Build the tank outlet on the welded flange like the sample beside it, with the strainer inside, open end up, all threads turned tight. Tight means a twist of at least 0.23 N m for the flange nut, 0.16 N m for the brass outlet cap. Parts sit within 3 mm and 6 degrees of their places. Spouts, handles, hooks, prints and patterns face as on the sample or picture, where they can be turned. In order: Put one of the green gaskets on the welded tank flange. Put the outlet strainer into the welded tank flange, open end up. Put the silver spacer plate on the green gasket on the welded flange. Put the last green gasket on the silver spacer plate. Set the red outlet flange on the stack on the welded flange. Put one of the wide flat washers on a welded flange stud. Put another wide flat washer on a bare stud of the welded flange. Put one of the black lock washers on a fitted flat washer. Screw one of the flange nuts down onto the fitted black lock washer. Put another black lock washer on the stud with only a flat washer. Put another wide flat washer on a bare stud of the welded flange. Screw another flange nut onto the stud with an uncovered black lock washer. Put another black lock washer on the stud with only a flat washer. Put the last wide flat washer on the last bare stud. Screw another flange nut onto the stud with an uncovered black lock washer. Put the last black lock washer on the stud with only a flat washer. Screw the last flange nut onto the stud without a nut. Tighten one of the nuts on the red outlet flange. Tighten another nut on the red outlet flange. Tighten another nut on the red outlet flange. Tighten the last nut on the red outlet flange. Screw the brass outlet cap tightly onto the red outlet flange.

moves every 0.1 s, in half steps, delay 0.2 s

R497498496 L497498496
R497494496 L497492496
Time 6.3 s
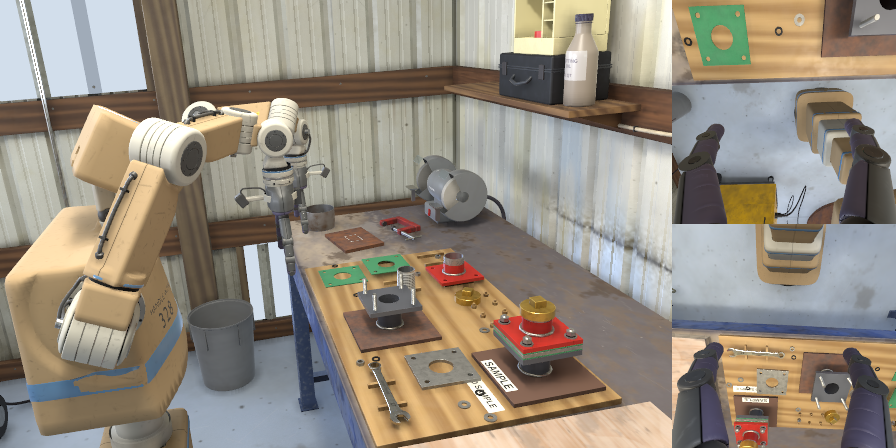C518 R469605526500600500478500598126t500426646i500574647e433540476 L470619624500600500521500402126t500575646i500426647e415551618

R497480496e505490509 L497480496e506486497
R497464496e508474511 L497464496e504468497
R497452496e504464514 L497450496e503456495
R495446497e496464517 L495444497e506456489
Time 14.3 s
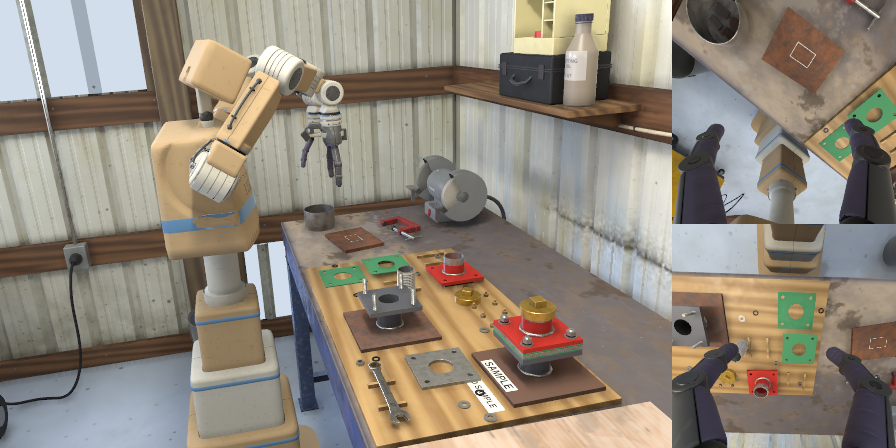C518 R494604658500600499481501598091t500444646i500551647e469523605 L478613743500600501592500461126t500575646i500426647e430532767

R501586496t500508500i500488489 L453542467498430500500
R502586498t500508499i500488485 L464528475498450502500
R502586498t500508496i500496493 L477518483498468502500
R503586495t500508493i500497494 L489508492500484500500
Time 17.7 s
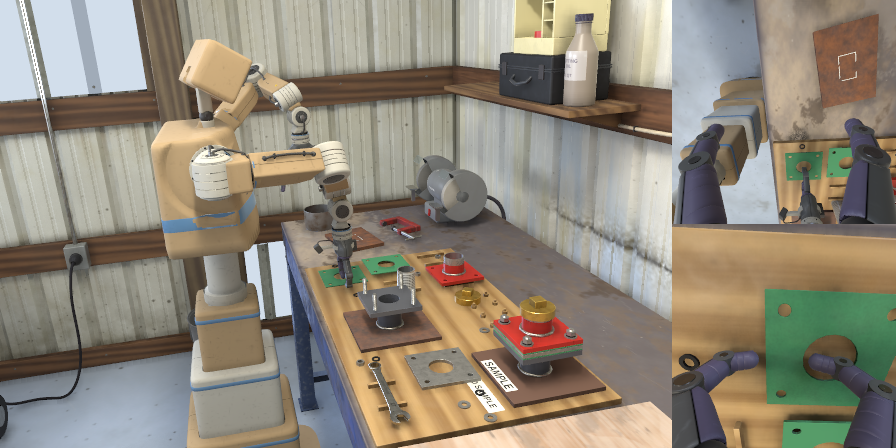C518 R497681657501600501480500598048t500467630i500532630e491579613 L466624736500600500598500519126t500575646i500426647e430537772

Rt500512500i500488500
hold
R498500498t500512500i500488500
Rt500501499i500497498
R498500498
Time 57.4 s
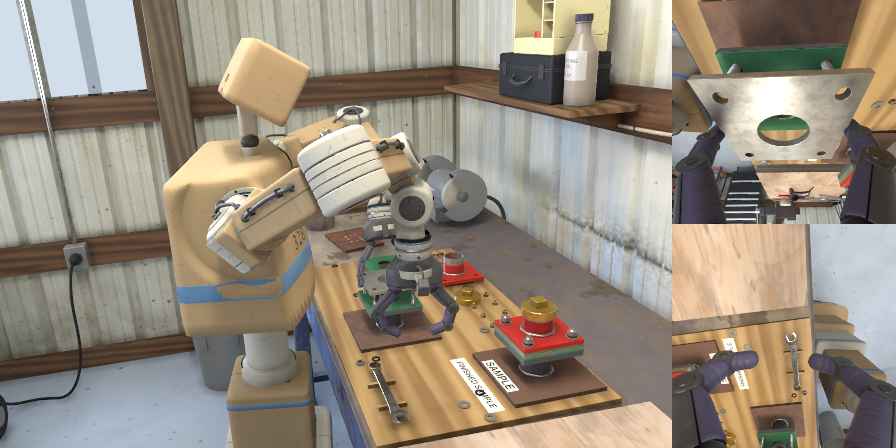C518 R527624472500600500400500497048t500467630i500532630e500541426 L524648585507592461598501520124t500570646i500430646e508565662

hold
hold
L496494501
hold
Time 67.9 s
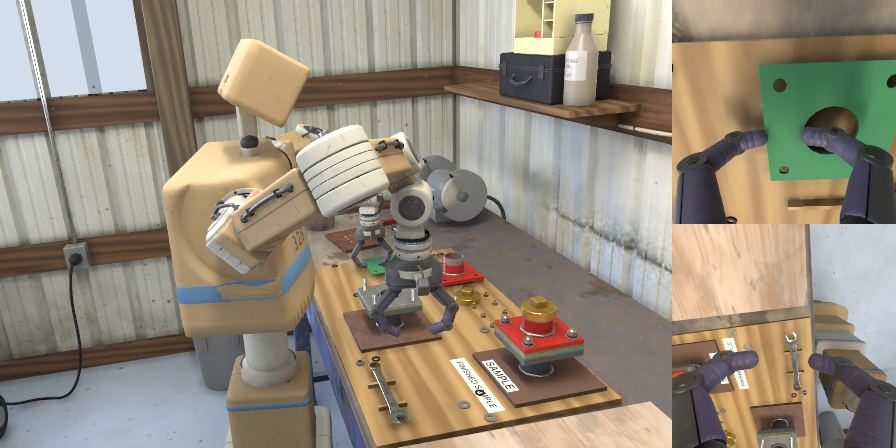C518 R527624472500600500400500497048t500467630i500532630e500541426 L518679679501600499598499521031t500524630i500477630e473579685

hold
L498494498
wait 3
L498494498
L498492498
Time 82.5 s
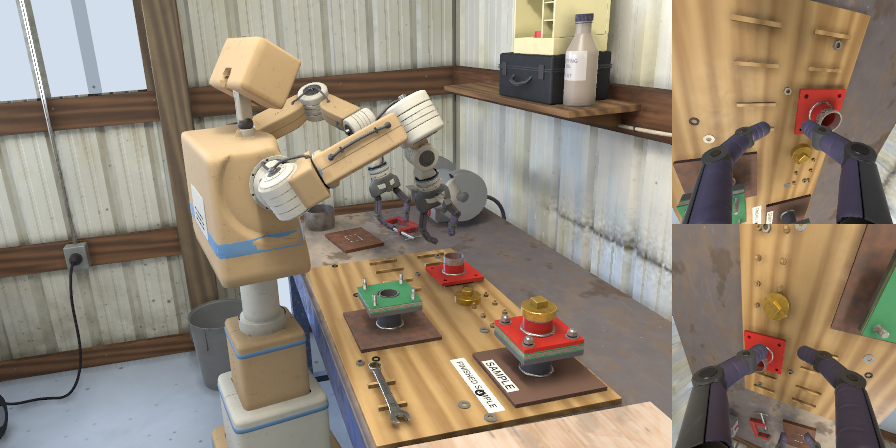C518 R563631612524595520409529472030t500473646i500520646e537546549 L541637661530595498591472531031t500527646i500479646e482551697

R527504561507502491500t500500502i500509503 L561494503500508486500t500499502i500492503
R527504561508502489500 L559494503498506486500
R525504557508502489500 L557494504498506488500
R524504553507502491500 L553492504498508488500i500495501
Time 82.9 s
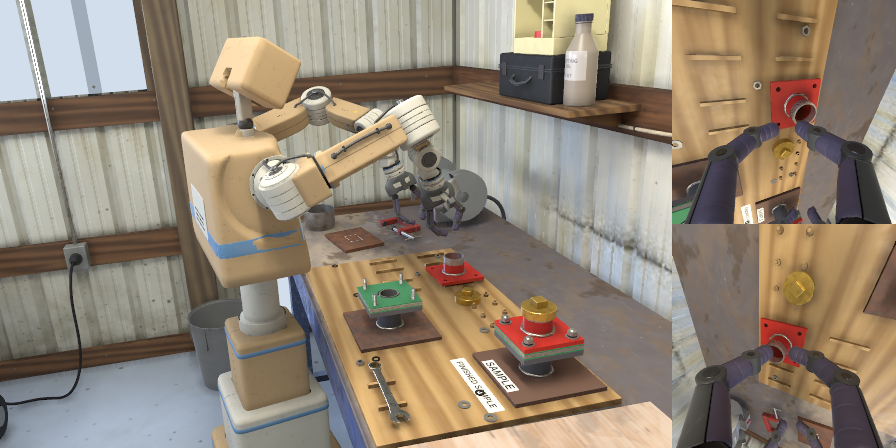C518 R569632625530592524410536475018t500480645i500515645e536550560 L555636662538592495590464526018t500520645i500486645e484555694

R522504551507502493500 L549492503498508488500
R519502544507500493500 L541496504499504490500
R516502538505500493500 L536496501499504492500
R512500529503502493500 L528494500501504492500
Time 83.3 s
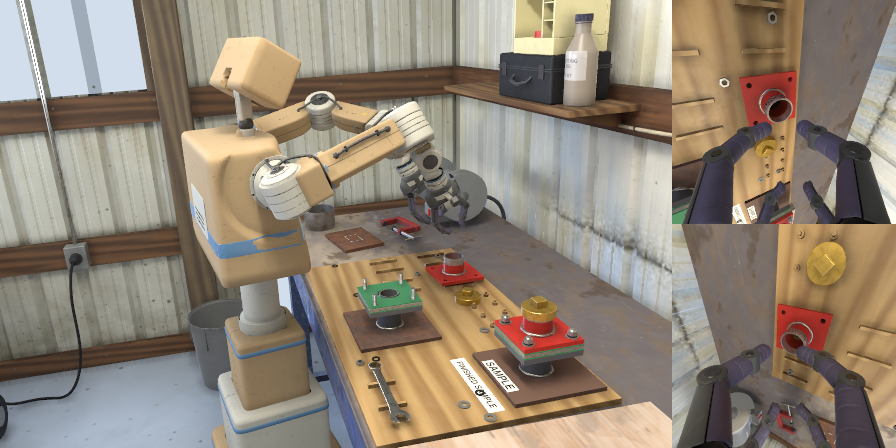C518 R575634637536589528412542478027t500478646i500521647e534554568 L567635663545589492588458522026t500522646i500479647e487558690

R509500523503502495500 L522496501501504492500
R507500517503500495500 L514498500
R502500512 L510498501
R501500504 L504496499500500498500
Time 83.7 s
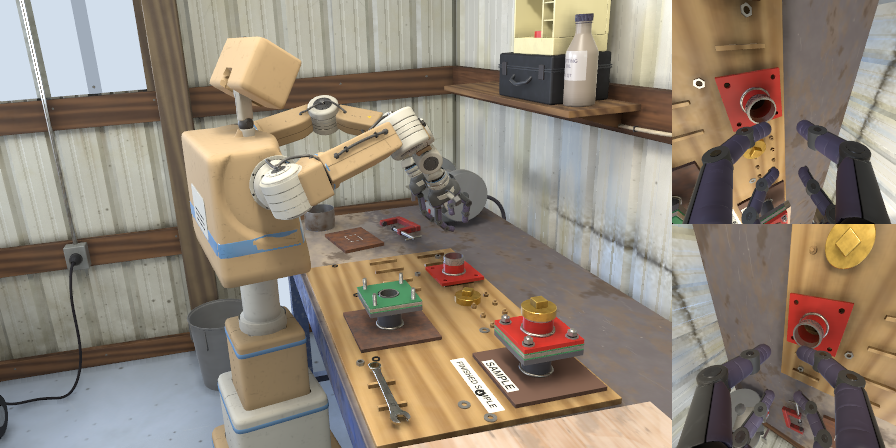C518 R578634643539587530414546480027t500478646i500521647e532557574 L573635664549587490586454520027t500522646i500478647e488560688

hold
hold
L496498499
hold
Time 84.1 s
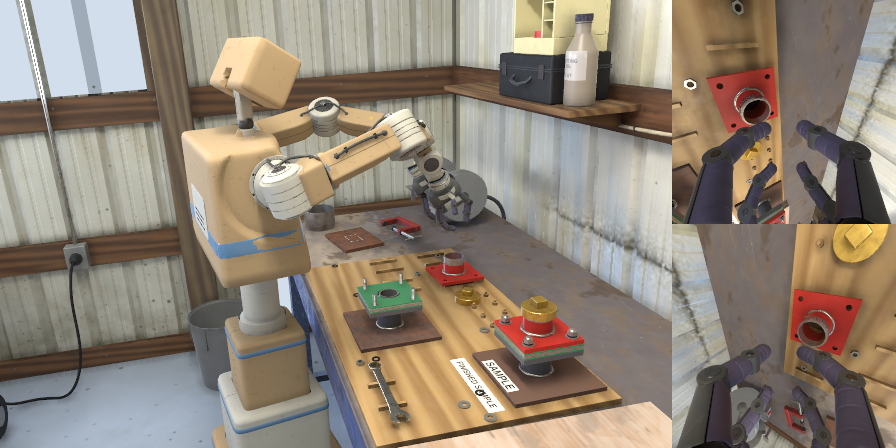C518 R579635645540586530414547480027t500478646i500521647e532557574 L575635664549586490586453520027t500522646i500478647e488560687

hold
hold
L493498497
hold
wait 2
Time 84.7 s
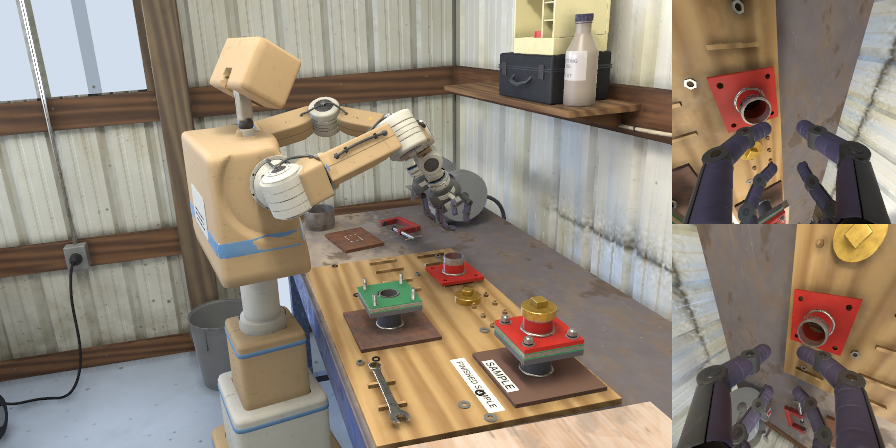C518 R579635645540586530414547480027t500478646i500521647e532557574 L574635663550586490586453520027t500522646i500478647e488560688

R496502499 L496502499
R496514499e502530502 L496514499e504526497
R498530498e506554499 L496530501e504548499
R499544496e508568499 L496546501e504564499
R497550496e508572499 L498550500e506566499
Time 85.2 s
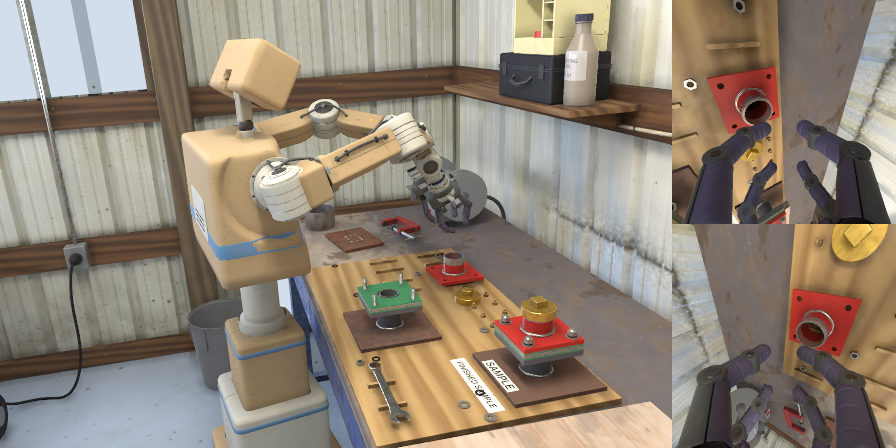C518 R579639645540586530414547480027t500478646i500521647e533563574 L574639663549586490586453520027t500522646i500478647e488565688

R495550497e506570501 L496550499e506566499
R496546499e504566501 L496544499e504562499
R498542498e504564501 L496542501e504558499
R498538498e504560501 L496536499e504556497
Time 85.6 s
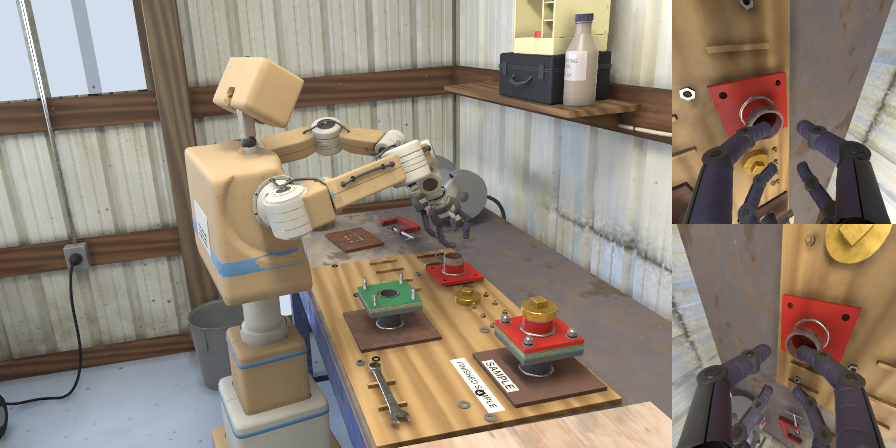C518 R579650645540586530414547480027t500478646i500521647e534577573 L574650664549586490586453520027t500522646i500478647e489578689

R498522498e502548502 L496522499e504544497
Re501528504 Le503524495
hold
hold
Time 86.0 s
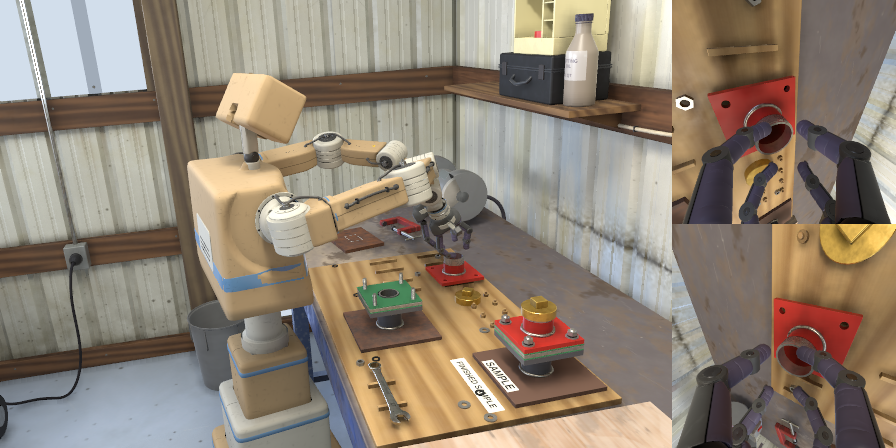C518 R579656645540586530414547480027t500478646i500521647e536586572 L574656664550586490586453520027t500522646i500478647e489587690

hold
hold
R495500497 L498500498
R495500495502500500500
hold
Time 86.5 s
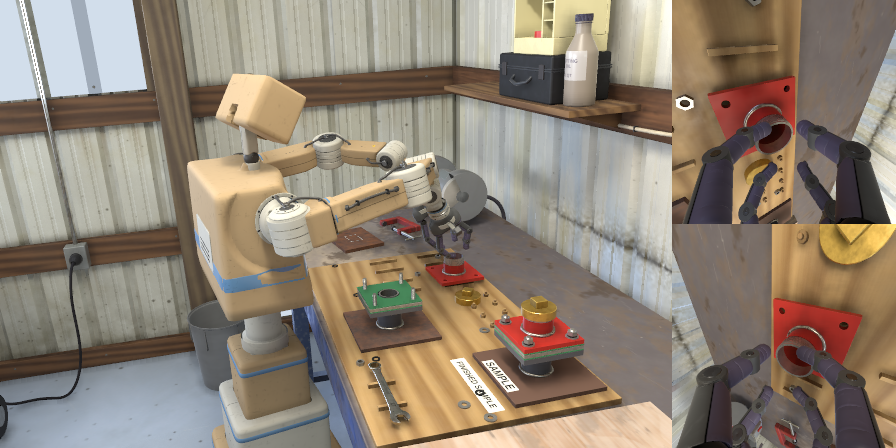C518 R579655645540586530414547480027t500478646i500521647e536586572 L574656664550586490586453520027t500522646i500478647e489587690

hold
R498498498
hold
hold
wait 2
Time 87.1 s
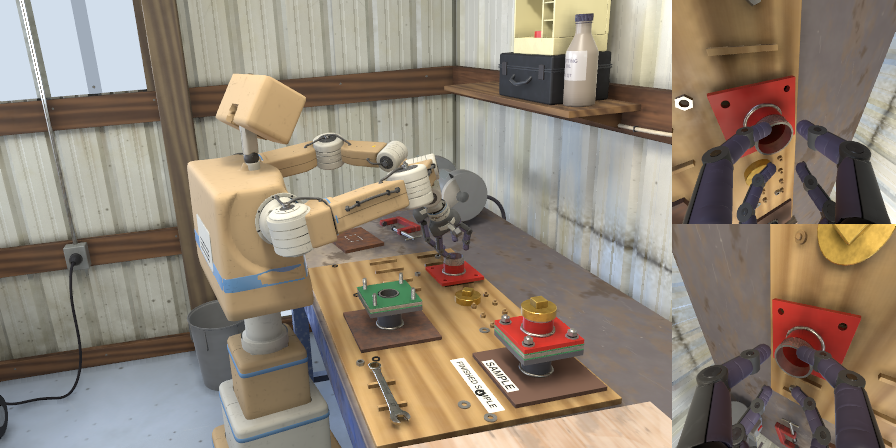C518 R579656644540586531414547480027t500478646i500521647e536586571 L575656663550586490586453520027t500522646i500478647e489587690

R496498499
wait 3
R496512501 L495512497
R496526503 L497528492500498500500
R498536502 L497536492
R496536503 L497536494
R496532503 L497532496
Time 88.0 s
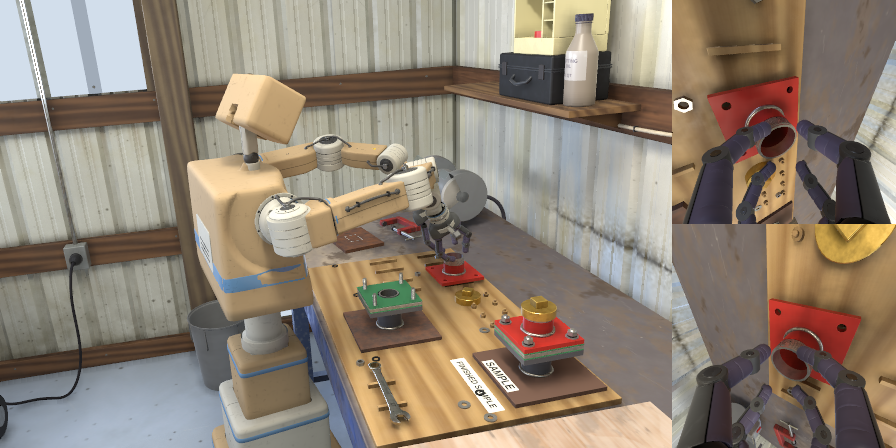C518 R579660645540586531414547480027t500478646i500521647e536590572 L575660663549586490586453520027t500522646i500478647e490590689

R496524501 L495524497
R496512499500500500500 L496512499
hold
hold
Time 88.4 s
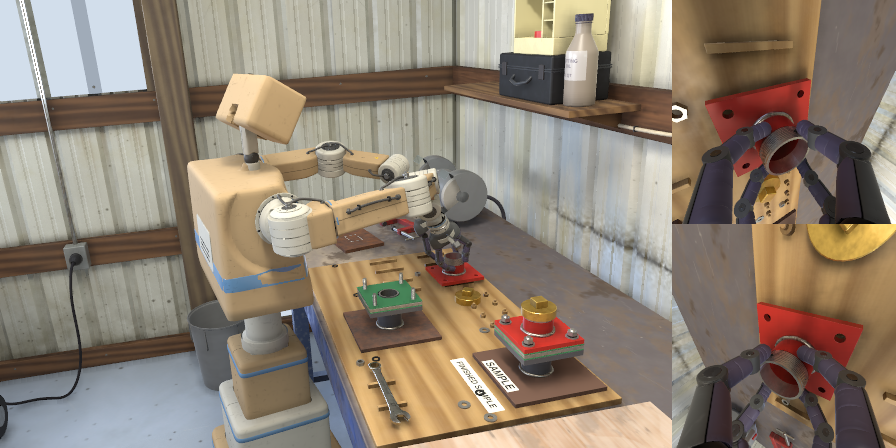C518 R579666645540586531414547480028t500478646i500522647e536593573 L575667662549586490586453520027t500522646i500478647e490593688

R498496498
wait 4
L496496501
Ri500499499
hold
hold
R496498501 L497496496
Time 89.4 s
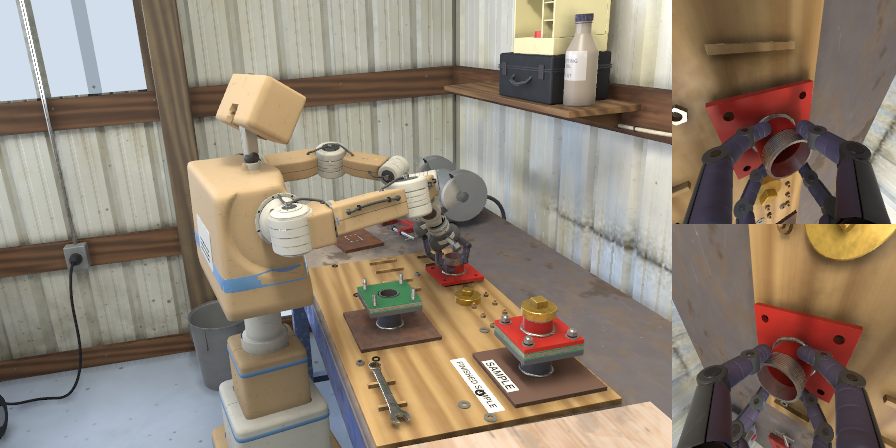C518 R579667645540586531414547480027t500478646i500522646e536593573 L575667662550586490586453520027t500522646i500478647e490593689

R495498507i500499500 L499496490
R494498511 L498498486
R492496517 L499498482i500501500
R491496522 L501498478
R491496524 L502498475i500503500
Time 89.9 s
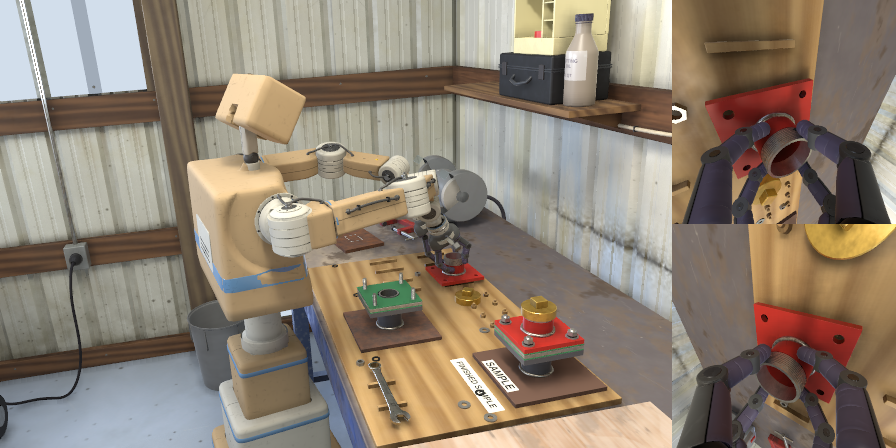C518 R578667646540587530414547480028t500478646i500523646e535593575 L575667661549587491586453520029t500522647i500477647e491593687

R490496526t500502499i500497500 L504498469496502499500t500499499
R488496528t500503499i500497500 L503498465t500498499i500504500
R486496528t500507498i500493498
R486496528506496501500t500511497i500488497 L501496465t500494499i500505499
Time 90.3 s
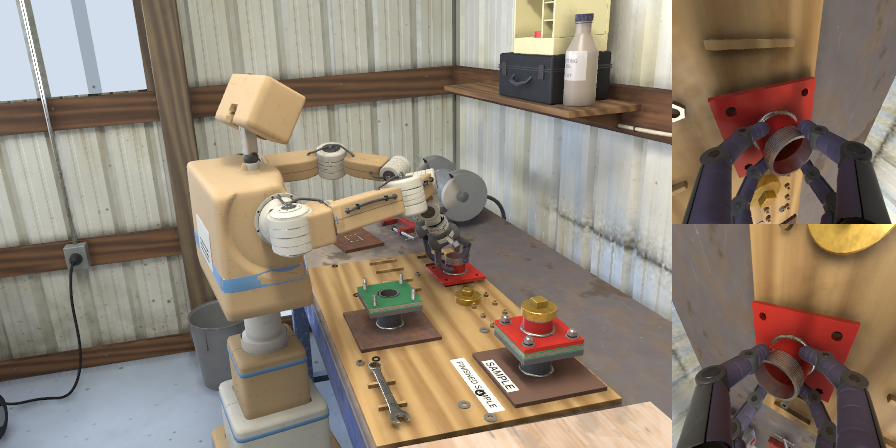C518 R579667647541587528414547480032t500475647i500524647e533593578 L575667661549587493586453521032t500525647i500476647e491593685

Rt500515495i500482494 Lt500491497i500510497
Rt500516495i500480494 Lt500487496i500515495
Ri500479493 Lt500486496i500516495
R482494527 L499494464t500485495i500519494
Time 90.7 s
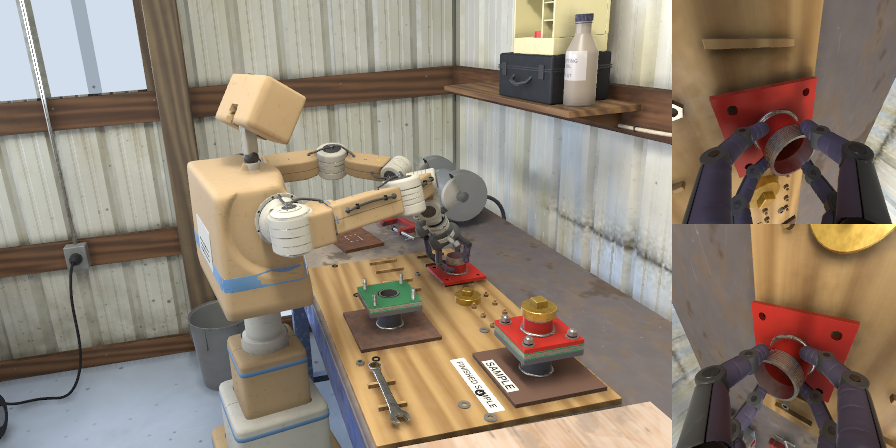C518 R579667647540587528414546480031t500476646i500524646e533593578 L576667661549587493586454522033t500525647i500476647e491593685

R480490529 L498492462t500484495i500520493
R480486531 L500486460
R480482531 L500480458
R480474531 L498474458
R480470531t500513495i500480493 L498470458
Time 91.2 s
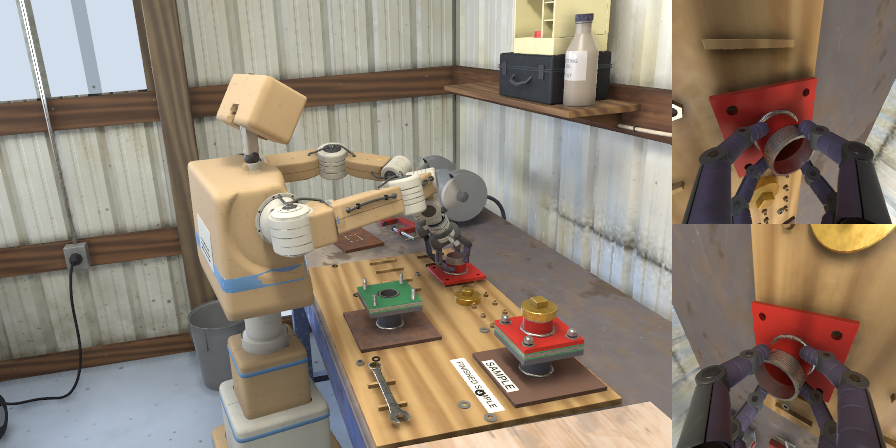C518 R579667647540587527413546480031t500478646i500525647e533593578 L576666661548587494586454522032t500523646i500475647e491593684

R481466533t500511496i500481494 L500466460t500488496i500520494
R480464531t500508497i500482494 L500464460
R478468531i500483495 L500470460t500492497i500518495
Rt500507498i500484495 Lt500493498i500517495
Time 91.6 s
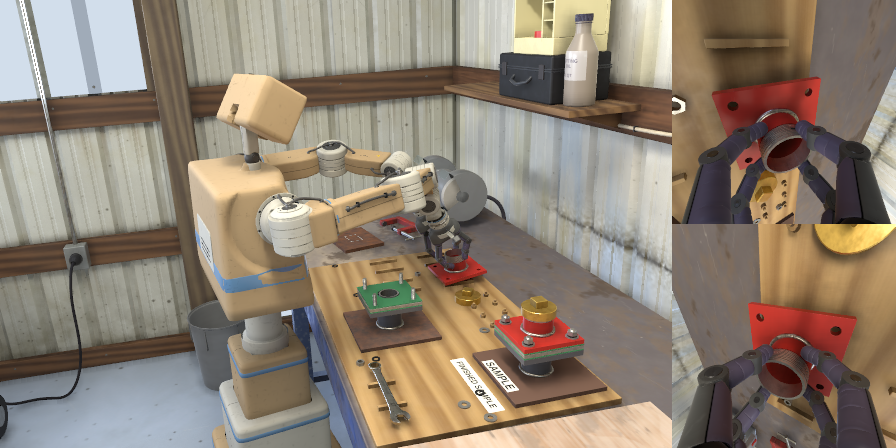C518 R580663647541587527414546480029t500481645i500526647e533590578 L576662661549587494586454521029t500520645i500474647e491590684

Lt500495498i500516495
Li500515496
Rt500506498i500485496 Lt500496498i500514496
R480482531i500486496 L500484460t500496499
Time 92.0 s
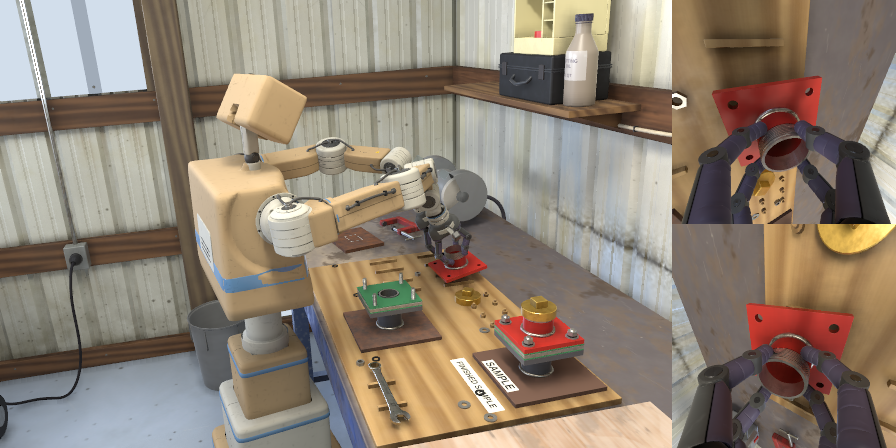C518 R579661647540587527414546480029t500480646i500526647e533590578 L576660661549587494586454521029t500520645i500474647e491589684

R480470531t500505498e490492516 L500472460t500495499e505492477
R480452529i500487496e488478516 L500456460t500494498i500516495e505478477
R480438529e488466516 L500442460e503468477
R478442530e488468516 L498444458i500515496e503468477
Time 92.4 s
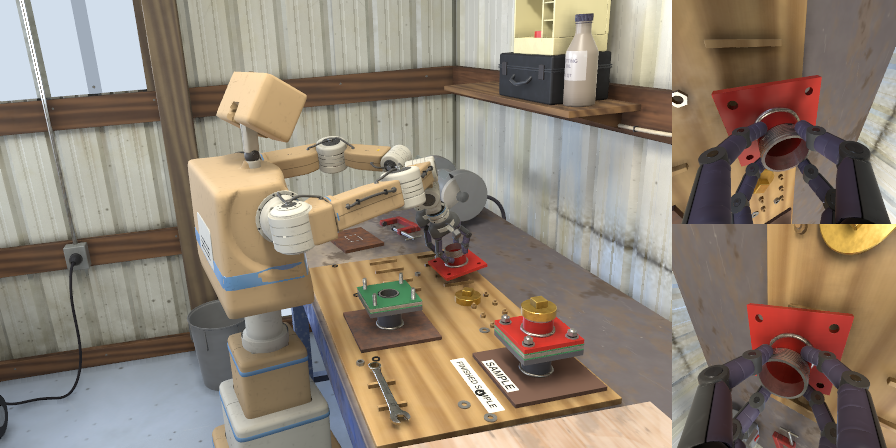C518 R580657648541587527414546480029t500480646i500526647e532587578 L576656661549587494586454521029t500520645i500474647e491586684

R480446531i500486496e488470516 L500448460t500495498e505470477
R480446531t500506498i500485496e488466518 L500448460e504468475
R480442531e488462518 L500446460e505462477
R478444530e488464516 L498448460e504462475
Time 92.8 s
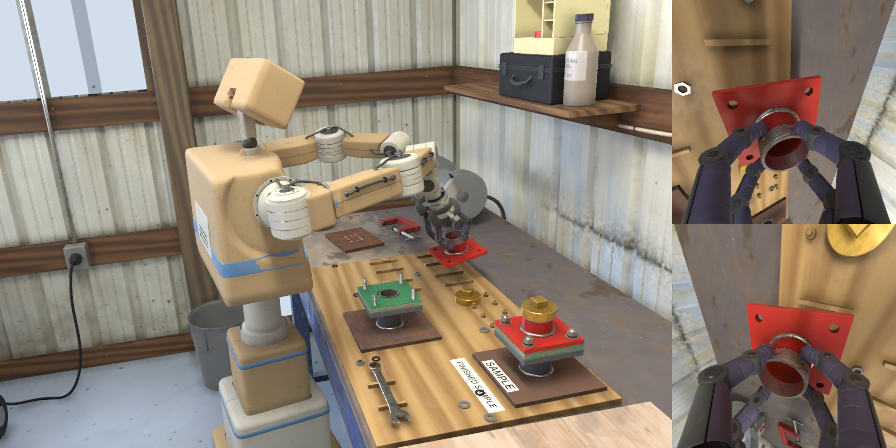C518 R580647647541587527414546480029t500480646i500526647e532579579 L576647661548587494586454521029t500520645i500474647e491578683

R478452530e488468516 L498454458e505470477
R480466529e488478518 L498468460e505482479
Re490494516
hold
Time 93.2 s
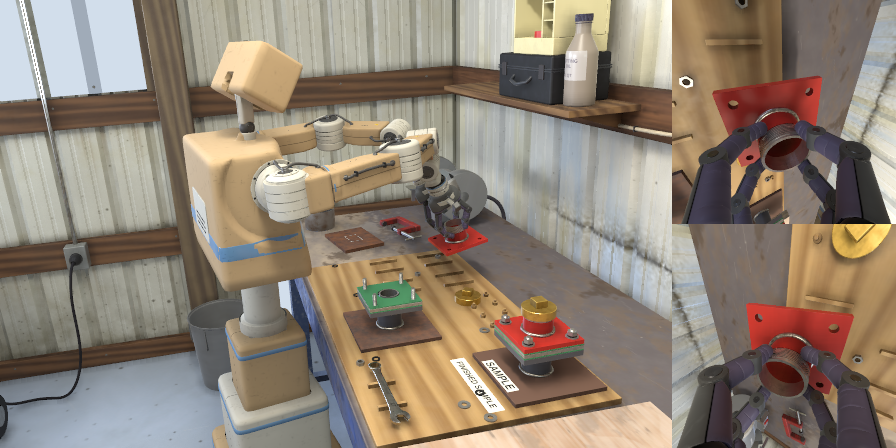C518 R579640647540587527414546480029t500480646i500526647e532572579 L576639661548587494586454521029t500520645i500474647e490571683

hold
hold
R478486530
R474482526 L493484454
R464472519507494503500 L484474448492504499500
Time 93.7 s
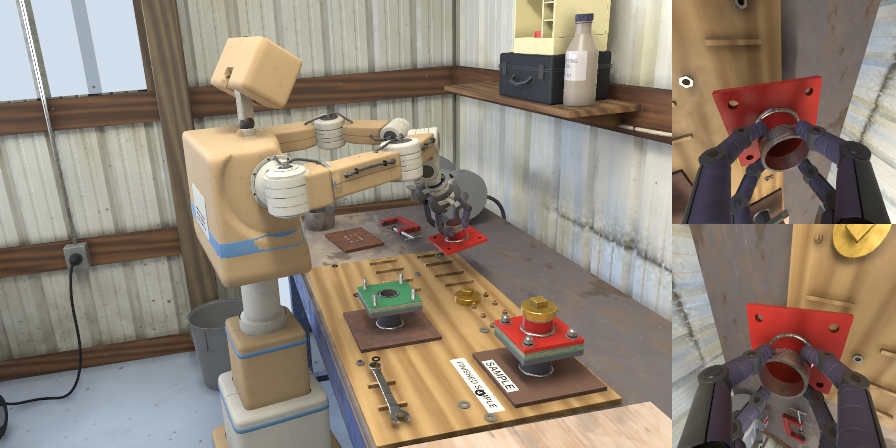C518 R580640647540587527414546480029t500480646i500526647e532572578 L576639661549587494586454521029t500520645i500474647e490570684

R449468510507494505500 L469470440490502501500
R431472496507494505500 L451474426490502501500
R422476489505492507500t500506498i500487496 L440478420490502503500
R419478488505492509500 L438478420488500504500
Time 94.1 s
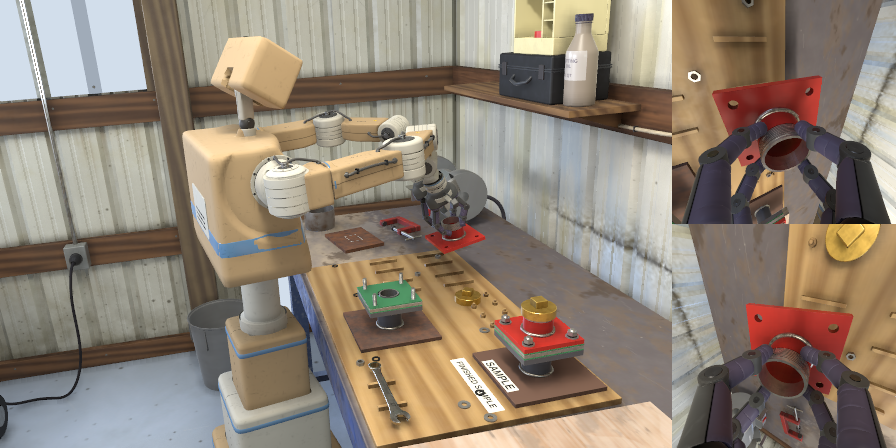C518 R575637644539588527413545478029t500480646i500526647e535570573 L571637658547588494587455523029t500520645i500474647e489568687

R421478487505492509500 L438480424488500504500
R421478485505492509500 L438480424488500504500
R421478483505494507500 L438480424488500504500
R423478485503494508500 L439480426488500504500
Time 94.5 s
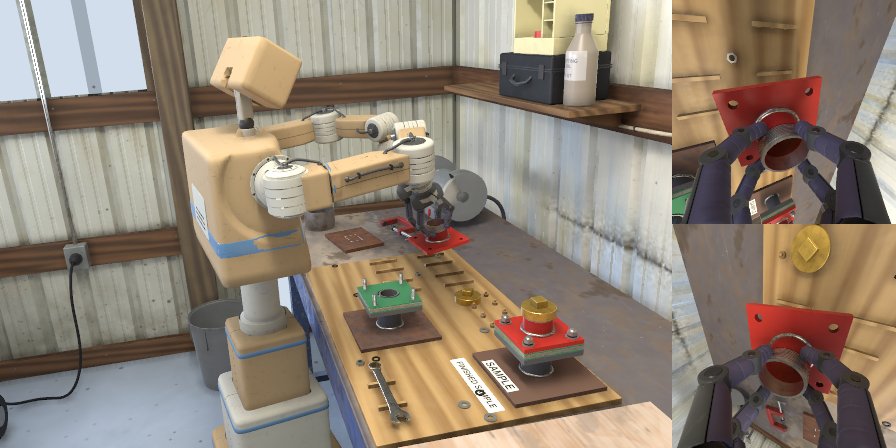C518 R561635635534590526412540474029t500480646i500526647e539570565 L557635649543590493588460526029t500520645i500474647e488567690

R420478481503492508500 L436478424488500504500
R424480479501494508500 L438478424488500504500
R426482479501494510500 L438480424488500504500
R426482479501494508500i500485496 L441480428486498504500
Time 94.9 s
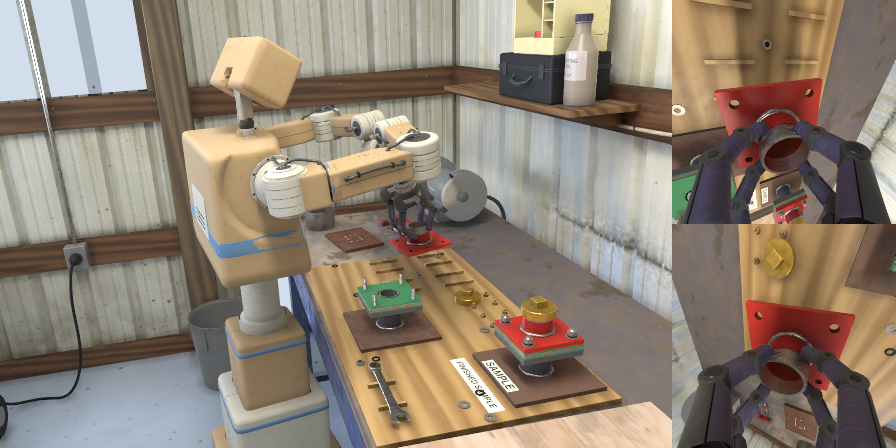C518 R548633627529592526411536471029t500480646i500526647e540564559 L543633640540592492589464529029t500520645i500474647e489567689

R428482480501494508500 L441480430486498504500
R433482486501494508500 L446480435488498502500
R442484492 L457480444490500501500
R454486503505498505500 L469484454492500501500
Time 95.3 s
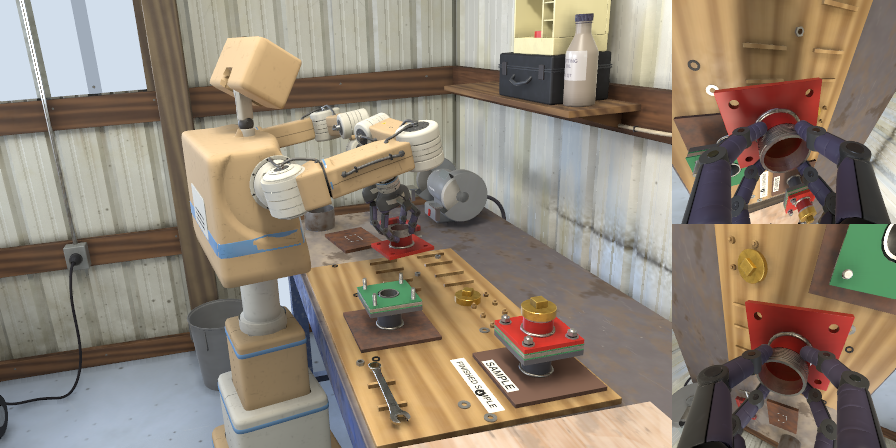C518 R535631618524594524411531467029t500480646i500525647e540558555 L531632631536593490589469532029t500520645i500474648e489565686

R467488511505498505500 L483486464
L494488473494500499500
Ri500487496
R485490524
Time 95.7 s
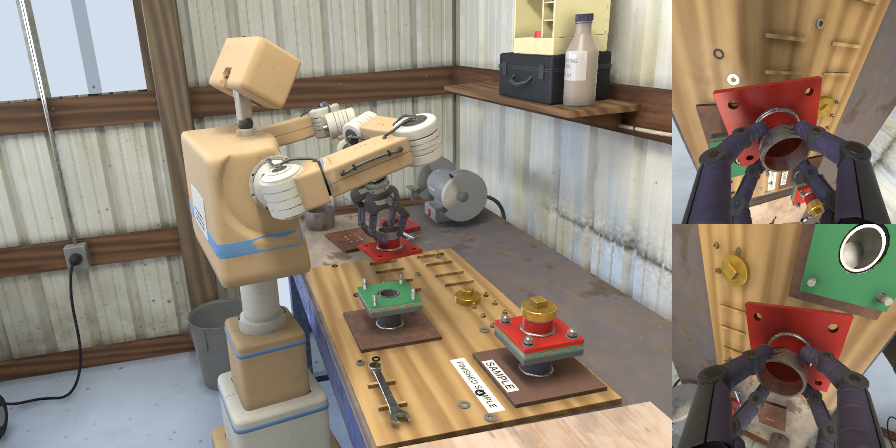C518 R529630614522595523410529466029t500479646i500525647e539557555 L525631627534593489590471533029t500520645i500474648e489563684

hold
L500488476 B498497496
B493488484
Rt500506498i500488496 B485476469
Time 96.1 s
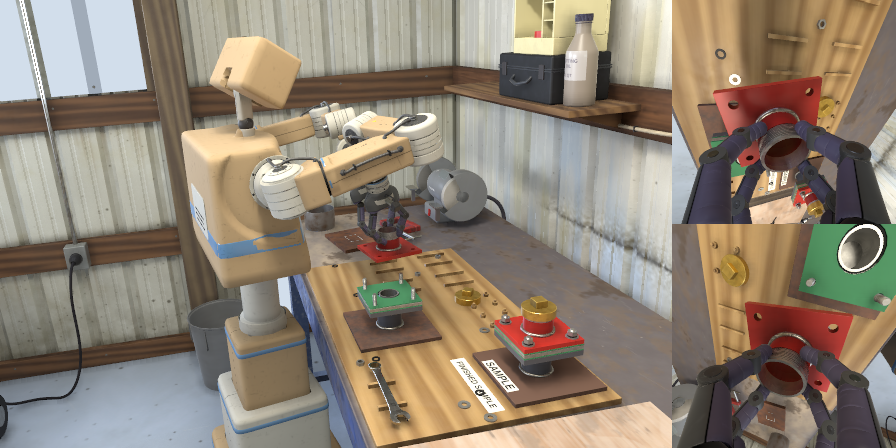C518 R529630614521595523410528466029t500479646i500525647e539557554 L525631627534594489590472534029t500520645i500474648e490563683

B480467458
B478465454
Ri500487496 B480468458
Rt500508497i500484495 Lt500493498i500516495 B486476470
